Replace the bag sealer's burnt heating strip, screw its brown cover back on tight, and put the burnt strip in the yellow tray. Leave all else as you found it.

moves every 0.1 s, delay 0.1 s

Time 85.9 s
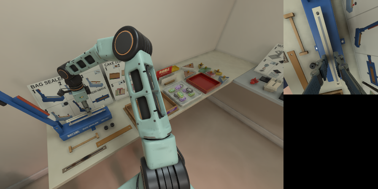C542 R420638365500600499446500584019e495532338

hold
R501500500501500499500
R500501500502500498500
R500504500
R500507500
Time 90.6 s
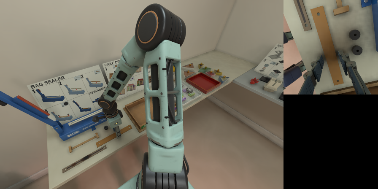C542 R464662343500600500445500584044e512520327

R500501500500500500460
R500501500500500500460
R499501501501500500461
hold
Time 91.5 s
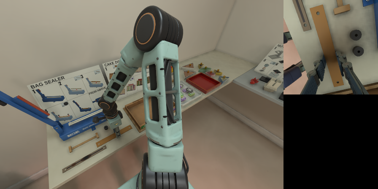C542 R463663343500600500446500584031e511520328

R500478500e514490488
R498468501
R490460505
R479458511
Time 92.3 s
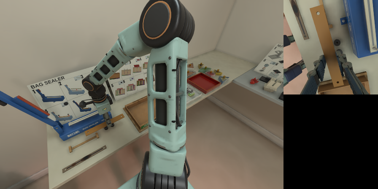C542 R450640350500600500446500584031e514516323

R450491526
R453493525
R462497520
R472501514
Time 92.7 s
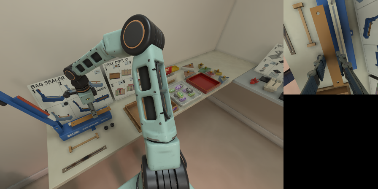C542 R428636361500600499445501583031e501526334

R484504508e491512510
R495506503500500501500e499507506
R500505501
hold
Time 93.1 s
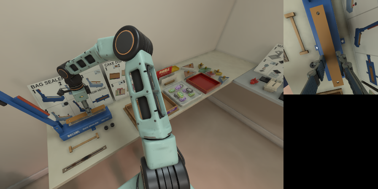C542 R420638365500600499445500583031e496532338

hold
hold
R500501499
R499502499501500499500
R499504500
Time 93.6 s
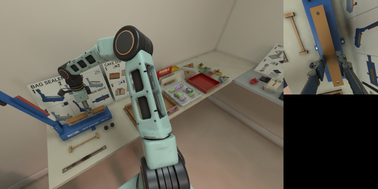C542 R420638365499600499445500583031e496532338

R500505500
R501506500
R500507500
R500507500
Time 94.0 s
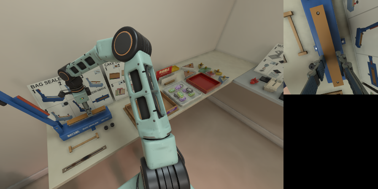C542 R420641365500600500445500583031e495533338

R500507500
R500506500
R500506500
hold
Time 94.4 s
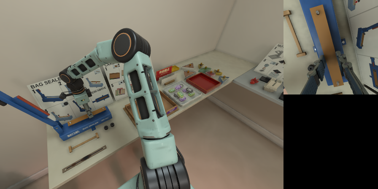C542 R420644365500600500445500583031e494534339

hold
R500502500500500500510
hold
hold
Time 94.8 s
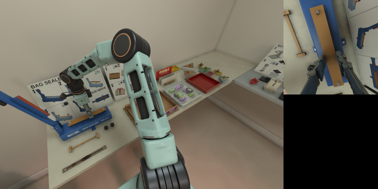C542 R420644365500600500445500583035e494534339

hold
R500498500500500500497
R500491500
R503485498
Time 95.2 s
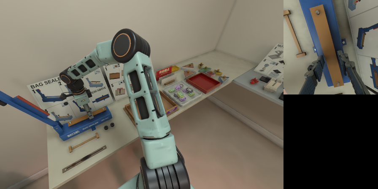C542 R420644365500600500445500583038e494534339

R514486492
R527491486
R539500481
R543509477
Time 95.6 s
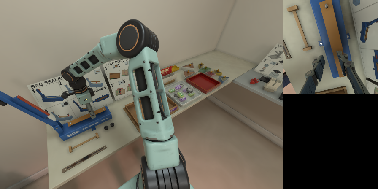C542 R428639361500600501445499583038e499528335

R539520479e521488491
R531527484e513497499
R519530490e503505506
R507527496
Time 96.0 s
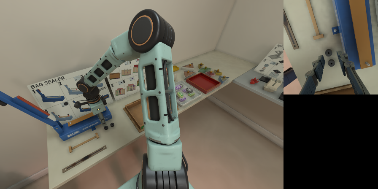C542 R443648353500600501445499583038e508522330

R501520499
R500511500
R500504500
hold
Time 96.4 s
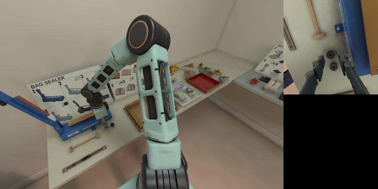C542 R444655352500600500445500583038e506525334

hold
R500500500
R500501500
R500504500
R500508500
R500513500
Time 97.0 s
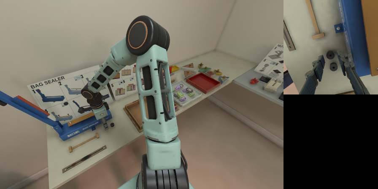C542 R444656353500600500445500584038e506526334

R500514499
R500510499
R500504500500500500462
hold
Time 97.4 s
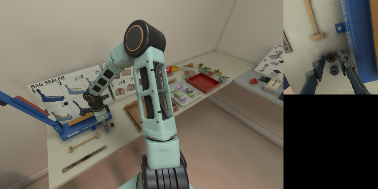C542 R444661352500600500445500583038e504528336

hold
hold
hold
hold
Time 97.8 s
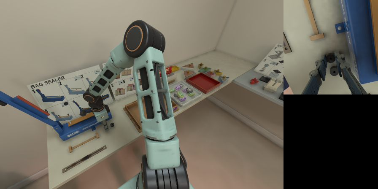C542 R444662352500600500445500584024e504529336

hold
hold
R500494500
R500487500
R500477500500498500500
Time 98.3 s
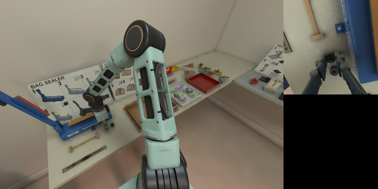C542 R444661352500600500445500584023e504528336

R497468500500492500500
R486462499500474500500
R472462498499457500500
R458472498499451500500e495516518
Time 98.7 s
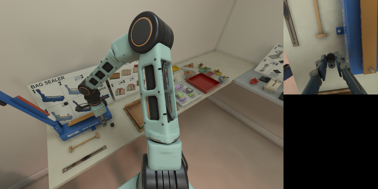C542 R440645352500600501425499566023e508524332

R448482498500448501500e482526525
R444489498500448501500
R444490497500448501500
R447491497501449502500
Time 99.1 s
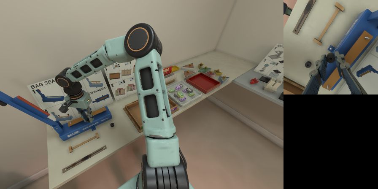C542 R418638351500600498400499494023e497536342

R451492497501449502500
R458496497501448502500
R469501498501451502500e479525508
R484505500501467502500e491518507
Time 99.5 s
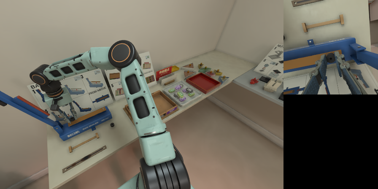C542 R400635350499600498426498433023e487545345

R494507500501483502500
hold
hold
R500500500500500500500
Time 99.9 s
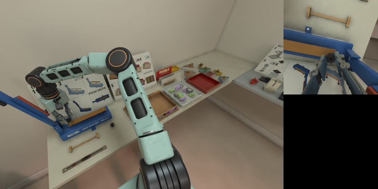C542 R396637350497600498451497413023e484551347

R500500500
hold
R500501500
R500503500
R500505500
R500505500
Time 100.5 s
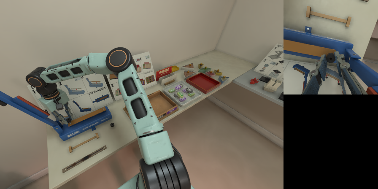C542 R396638350497600498451497413023e484551347

R500505500
R500505500
R501505500
R501505500
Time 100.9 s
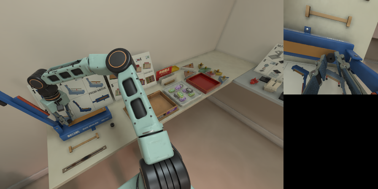C542 R396640350497600498451497413023e484552347

hold
R500502501
hold
hold
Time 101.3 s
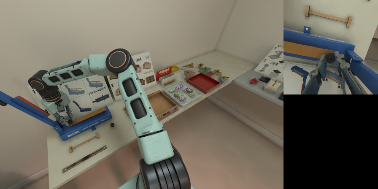C542 R396641350497600498451497413023e483552348

R500501501499524500500
R500501501498549500500
R500501501498559499500e496488491
R500501501498560499500
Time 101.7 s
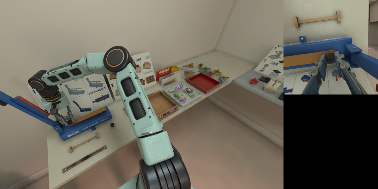C542 R396641350497600499412497453023e482548345

R500501501498560499500
R500501501498560500500e495487489
R500501501498560500500
R500501501498561499500
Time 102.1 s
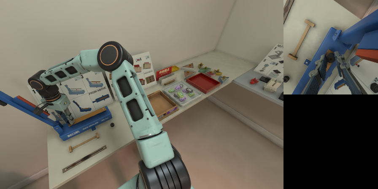C542 R396641350497600498408498540023e480542340

R500501501498560499500
R500501501498560499500e493490488
R500501501498559499500
R500501501498560499500
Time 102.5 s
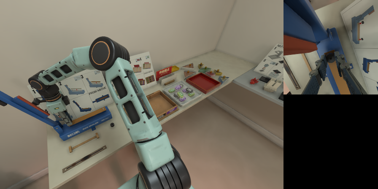C542 R396641350497600499464500593023e478538335

R500501501498559499500
R500501501497560499500
R500501501497560499500e492495489
R500501501497559499500
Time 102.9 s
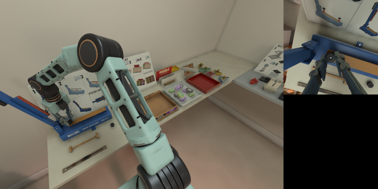C542 R396641350497600499550502587023e474533328

R500501501497560499500
R500501501498559500500
R500501501498559500500
R500501501498555500500
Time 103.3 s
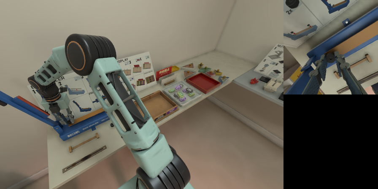C542 R396641350497600499600503505023e470530321

R500501501499536500500
R500501501500513500500
hold
hold
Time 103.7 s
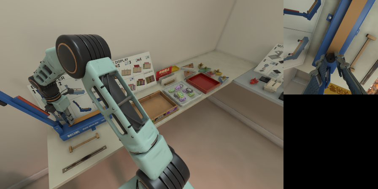C542 R396641350497600498596502472023e468529318

R500501501500499500510
hold
hold
hold
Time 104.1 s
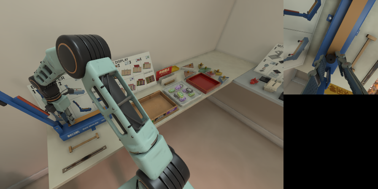C542 R396642350497600498596502473033e468530318

R499499499500495500500
R500500499501475500500e505503509
R500500500501453500500
R500500500502442501500
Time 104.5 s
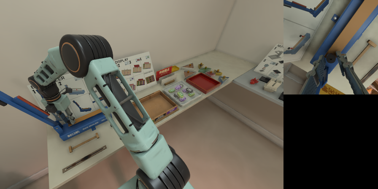C542 R396641350497600499600502498033e469530320

R500500500502440501500
R500500499502440501500
R500500500501440500500
R500501500501441500500e509510517
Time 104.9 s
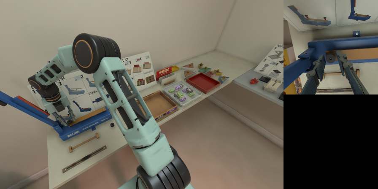C542 R396641350497600499564503577033e473532326

R500500500502441501500
R501500500502441501500
R500500499502440501500
R500501500502440500500e508513516
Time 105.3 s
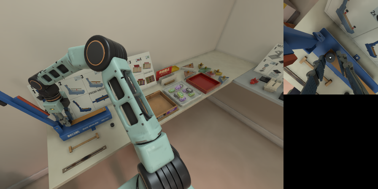C542 R396641350497600499480501598033e476536332

R500500500502441500500
R500500500501440501500
R500500500501440501500
R500500500502440501500
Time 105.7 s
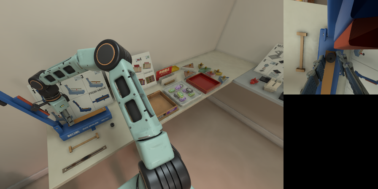C542 R396641350497600498411498546033e480541339

R500501500502440501500e506515513
R500501499502440500500
R500500501502440501500
R499500500502440501500e505515512
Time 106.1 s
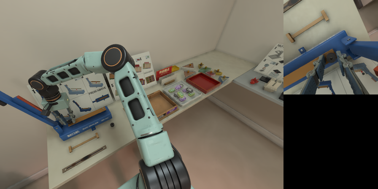C542 R396641350498600498409497459034e482547344

R501500500502445501467
R500500500501466500500
R500500499500487500500
hold
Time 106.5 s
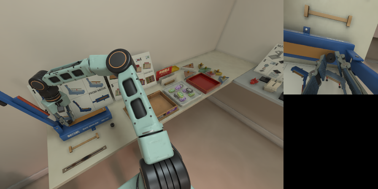C542 R396641350497600498452497412025e484552348

hold
hold
R500500500500505500500
R500500500499525500500
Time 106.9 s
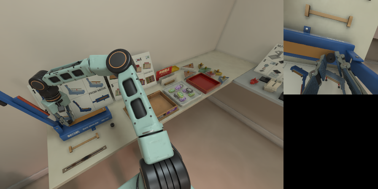C542 R396641350497600498450497414025e484552348

R500500500498547499500e497490493
R500500500498557499500
R500500501498559499500
R500500501498560499500e496488490
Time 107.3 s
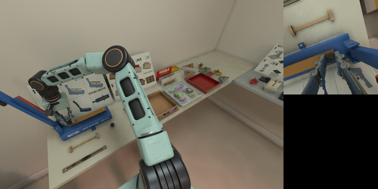C542 R396641350497600498407497463025e482548345

R500500501498560499500
R500500501499559499500
R500500501499560499500
R500500501498559499500e493489488
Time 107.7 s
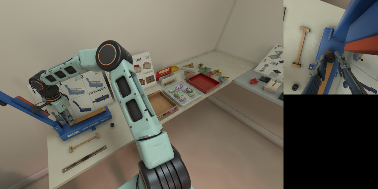C542 R396641350497600498413498550025e480542340

R500500501498560499500
R500500501498561498500
R500500501498561498500
R500500501498559499500e493493488
